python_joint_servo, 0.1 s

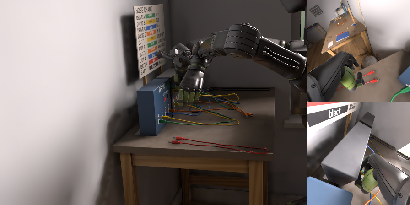R joints 107 -2 -109 57 -92 107 -31, 576 -57 105, 20 4 -98, -4 -100 -5, 0, tips 16 35 106, 19 56 108, 7 45 63, -10 42 56, -22 41 51. L joints 128 42 -121 111 -94 104 -27, 468 285 137, 24 0 -97, 1 -100 0, 9, tips 18 -30 106, 18 -65 108, 7 -43 74, -10 -40 66, -22 -39 59. Torso joints 256. Base. Camera 136 1535 504, 32 -91 -26, -95 -31 -7
right.servo_j([1.876, -0.035, -1.906, 1.003, -1.604, 1.871, -0.547])
right.gripper.move(0.000)
right.move_thumb(0.016, 0.035, 0.106)
right.move_index(0.019, 0.056, 0.108)
right.move_middle(0.007, 0.045, 0.063)
right.move_ring(-0.010, 0.042, 0.056)
right.move_little(-0.022, 0.041, 0.051)
left.servo_j([2.234, 0.725, -2.111, 1.932, -1.643, 1.812, -0.465])
left.gripper.move(0.009)
left.move_thumb(0.018, -0.030, 0.106)
left.move_index(0.018, -0.065, 0.108)
left.move_middle(0.007, -0.043, 0.074)
left.move_ring(-0.010, -0.040, 0.066)
left.move_little(-0.022, -0.039, 0.059)
torso.move(0.256)
base.move(0.000, 0.000, 0.000)

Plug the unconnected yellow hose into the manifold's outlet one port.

right.servo_j([1.860, -0.041, -1.885, 0.975, -1.634, 1.879, -0.565])
right.move_thumb(0.019, 0.049, 0.098)
right.move_index(0.022, 0.042, 0.098)
right.move_middle(0.007, 0.044, 0.064)
right.move_ring(-0.010, 0.042, 0.057)
right.move_little(-0.021, 0.041, 0.052)
left.servo_j([2.234, 0.725, -2.111, 1.930, -1.643, 1.812, -0.466])
left.gripper.move(0.010)
left.move_thumb(0.017, -0.030, 0.106)
left.move_index(0.017, -0.064, 0.107)
left.move_ring(-0.010, -0.041, 0.066)
left.move_little(-0.021, -0.039, 0.059)
